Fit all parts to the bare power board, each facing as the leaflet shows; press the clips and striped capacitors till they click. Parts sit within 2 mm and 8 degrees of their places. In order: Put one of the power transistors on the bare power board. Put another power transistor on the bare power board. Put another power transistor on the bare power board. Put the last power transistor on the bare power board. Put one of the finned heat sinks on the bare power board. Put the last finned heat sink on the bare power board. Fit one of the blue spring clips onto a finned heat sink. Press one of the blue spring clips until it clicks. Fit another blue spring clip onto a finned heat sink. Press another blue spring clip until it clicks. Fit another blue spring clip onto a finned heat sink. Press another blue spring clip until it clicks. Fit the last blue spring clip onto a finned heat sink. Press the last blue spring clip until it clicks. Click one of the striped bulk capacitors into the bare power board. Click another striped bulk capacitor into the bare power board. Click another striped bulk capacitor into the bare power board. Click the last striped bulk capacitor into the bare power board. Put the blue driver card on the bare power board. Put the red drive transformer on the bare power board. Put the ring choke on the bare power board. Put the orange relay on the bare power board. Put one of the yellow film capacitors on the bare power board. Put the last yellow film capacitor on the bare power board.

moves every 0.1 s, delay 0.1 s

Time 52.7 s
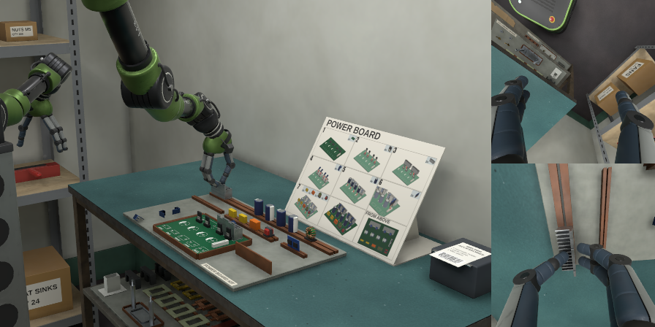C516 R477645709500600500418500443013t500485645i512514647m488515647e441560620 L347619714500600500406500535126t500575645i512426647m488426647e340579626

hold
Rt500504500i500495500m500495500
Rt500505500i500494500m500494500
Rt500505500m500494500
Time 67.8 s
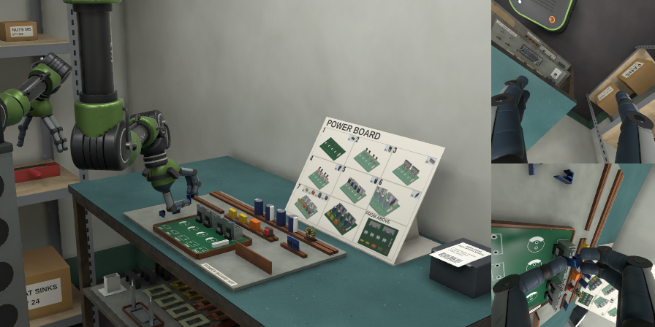C516 R463641657558571540540433563016t500483629i512517631m488516631e426579561 L347619714500600500406500535126t500575645i512426647m488426647e340579627

R512504495517515504500
R507509497
R503513498
R501511499502501500500
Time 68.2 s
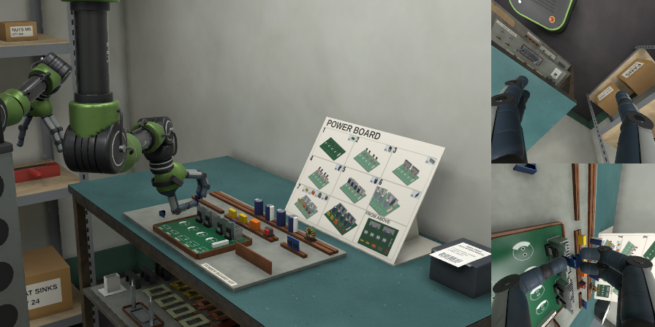C516 R468642656562566542553425539016t500483629i512517631m488516631e425579555 L347619714500600500406500535126t500575645i512426647m488426647e340579627

hold
hold
hold
hold
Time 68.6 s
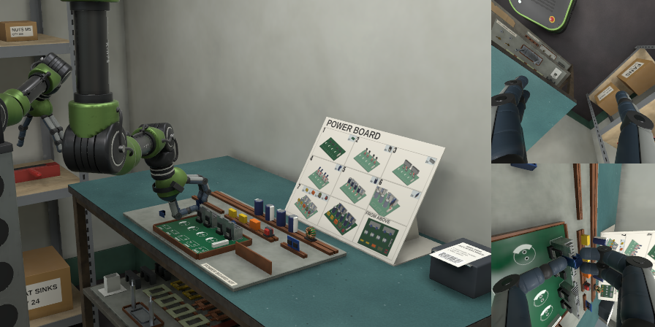C516 R468645656563565543554424537016t500483629i512517631m488516631e424579555 L347619714500600500406500535126t500575645i512426647m488426647e340579627

R500501499501502499500
R500503499502505498500
R500504499502506497500
R500505499
R500505499
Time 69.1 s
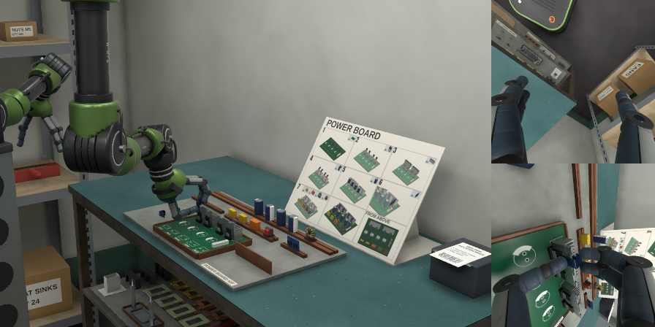C516 R468646655565564541554423534016t500483629i512517631m488516631e425579556 L347619714500600500406500535126t500575645i512426647m488426647e340579627

R500505499
R499505499
R499505499
R499504499i500496498m500498499
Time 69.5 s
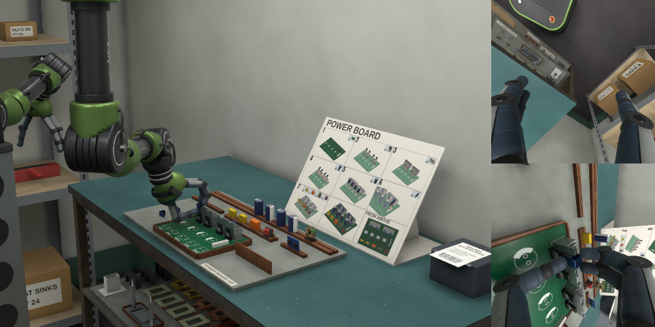C516 R468647655567563540554422533016t500483629i512517631m488516631e425579556 L347619714500600500406500535126t500575645i512426647m488426647e340579627

hold
hold
hold
R500500499t500502498i500497499
